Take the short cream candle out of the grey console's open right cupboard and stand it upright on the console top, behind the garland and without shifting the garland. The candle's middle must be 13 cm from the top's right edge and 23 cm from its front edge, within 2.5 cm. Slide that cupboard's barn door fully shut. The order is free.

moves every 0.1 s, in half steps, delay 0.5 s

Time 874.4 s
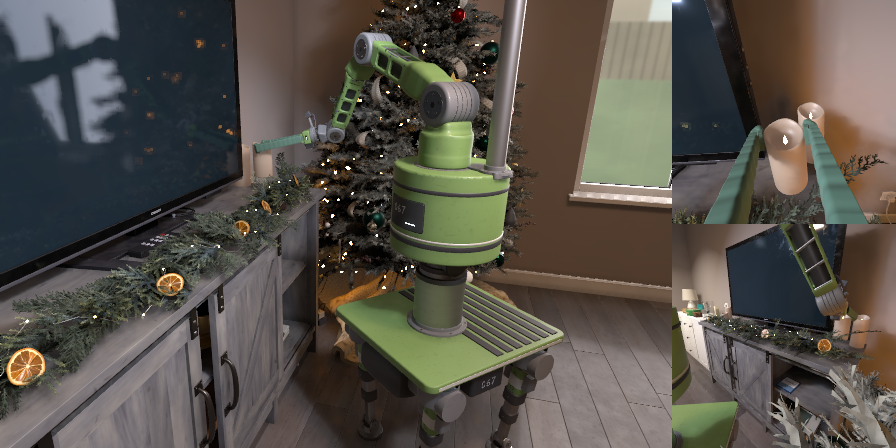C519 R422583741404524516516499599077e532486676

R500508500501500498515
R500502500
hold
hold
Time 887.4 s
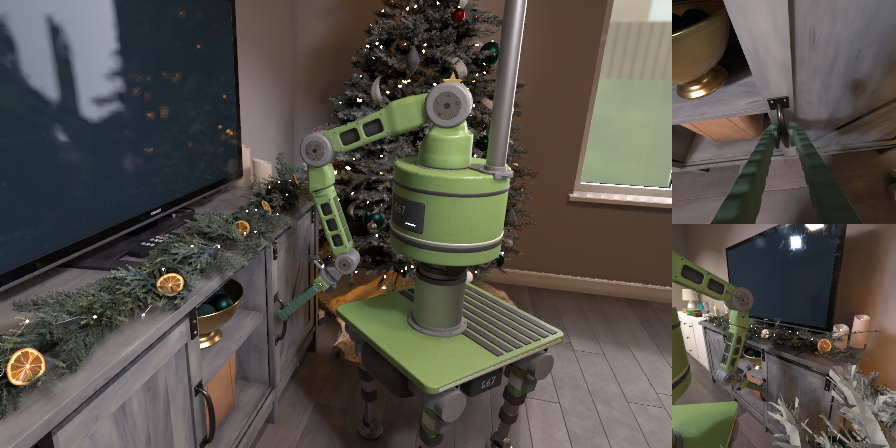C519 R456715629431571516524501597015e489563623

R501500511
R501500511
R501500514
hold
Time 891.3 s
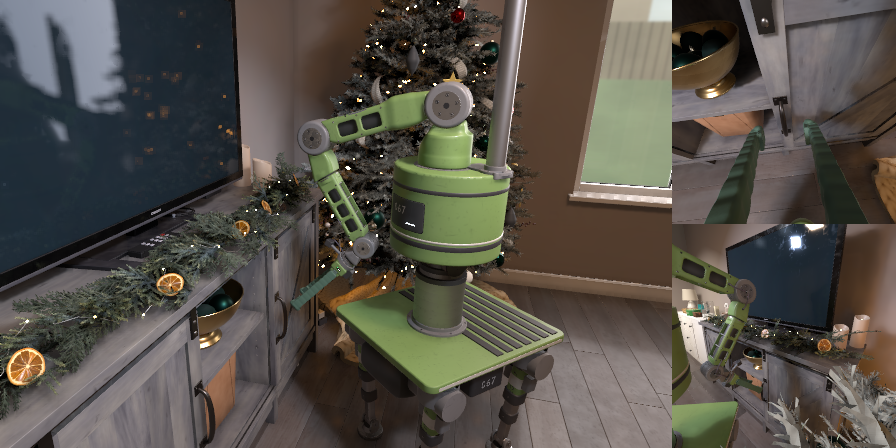C519 R471699626431571518525500597080e487555626

hold
hold
hold
hold
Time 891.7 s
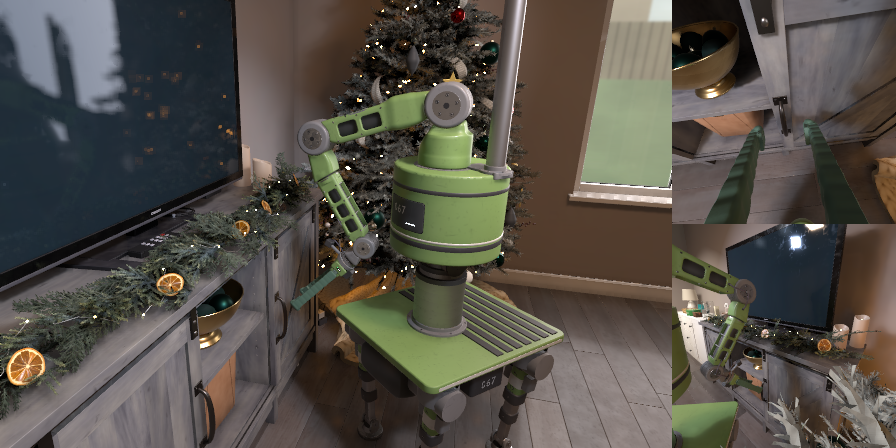C519 R471699626431571518525500597080e487555626

hold
hold
hold
hold
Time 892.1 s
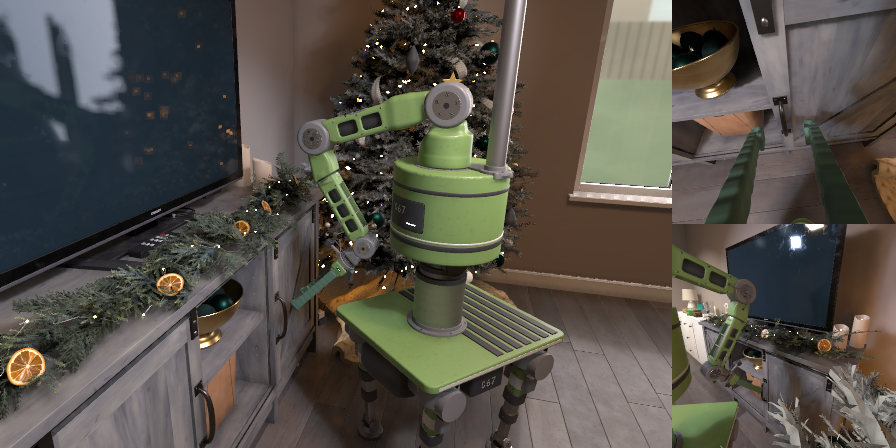C519 R471699626431571518525500597080e487555626

done
